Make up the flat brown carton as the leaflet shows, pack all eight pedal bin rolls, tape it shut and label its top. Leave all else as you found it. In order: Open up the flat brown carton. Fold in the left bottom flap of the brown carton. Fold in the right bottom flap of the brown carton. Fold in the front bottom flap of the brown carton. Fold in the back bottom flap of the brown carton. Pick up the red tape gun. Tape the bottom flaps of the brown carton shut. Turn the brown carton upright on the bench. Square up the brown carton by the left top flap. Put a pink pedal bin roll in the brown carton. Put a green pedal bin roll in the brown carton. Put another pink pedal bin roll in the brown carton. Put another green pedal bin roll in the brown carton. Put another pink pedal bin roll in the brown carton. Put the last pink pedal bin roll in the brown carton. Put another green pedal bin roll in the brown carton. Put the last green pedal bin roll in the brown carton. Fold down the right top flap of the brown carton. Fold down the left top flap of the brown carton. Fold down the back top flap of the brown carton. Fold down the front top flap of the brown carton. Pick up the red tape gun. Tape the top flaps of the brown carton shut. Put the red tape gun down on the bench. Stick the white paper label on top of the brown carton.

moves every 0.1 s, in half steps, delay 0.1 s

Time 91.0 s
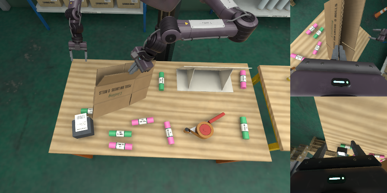C566 R382743428487582444596524513080e404652533 L480678363444582488453480586002e593622380

hold
R503462500503476517500 L500504523510478501500
R503424500507450535500 L493510547520458500500
R500404503510438544500 L490514558523450500500
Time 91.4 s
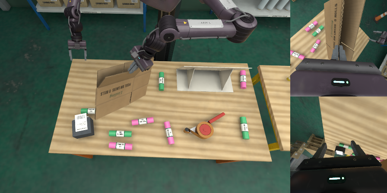C566 R382737427487582444591532526080e404650534 L479679366446583486443476578002e592622380

R500396503511430548500 L489520559521448501500
R500392500513428549500 L490524555521448501500
R501394499511428548500 L492528551521448501500
R501402499510434544500 L492530551520446503500
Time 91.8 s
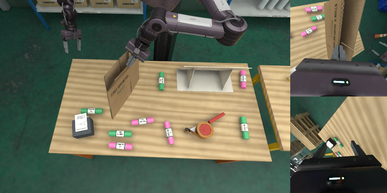C566 R382714427486582444548555569080e402638538 L476684378452585479418465545002e583624377

R507420504509448534500 L492530551518446504500e436502487
R524462532507490507500 L493532550518446507500e435482492
R544504564506534477500e510468530 L493536547518446507500e431468496
R561524586506562460500e516448538 L496538544517446506500e424468500
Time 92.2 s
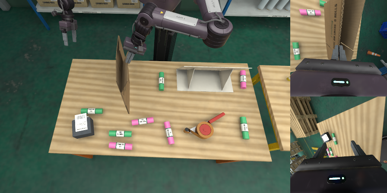C566 R385702432487584447524555580080e402632542 L474692389459587473409458502002e569624375

R570528597504576456500 L496540541516446507500e419470504
R582538596506582458500 L497548537514444508500e418474512
R589538575503584460500 L497548531513444510500e417486516
R593538520500584463500 L499550527511444511500e421492520
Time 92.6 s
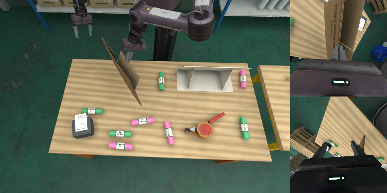C566 R401709452487589457579536550080e407620551 L472702397467588467420455460002e552617376

R596536463500586466500 L499554524510444513500e422498524
R590534429496584470500 L499554518510448513500e432512523
R583530419490582473500 L500550517509452511500e442514524
R576524426487576476500 L503528511506470508500e463512514
